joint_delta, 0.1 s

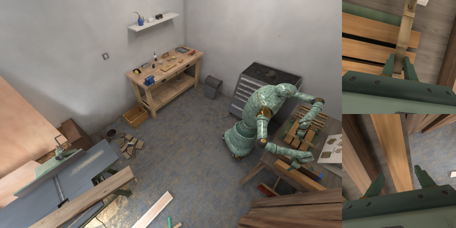R joints 85 71 -67 93 127 -122 -117, 496 -451 930, 0 0 -100, 0 -100 0, 75. L joints 114 -5 -100 95 109 -97 -50, 469 -97 939, 37 0 -93, -1 -100 0, 23. Torso joints 247. Base. Camera 156 -1453 2236, -51 41 -75, 69 72 -8

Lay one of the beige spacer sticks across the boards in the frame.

L463494477498452520505477 B500500500
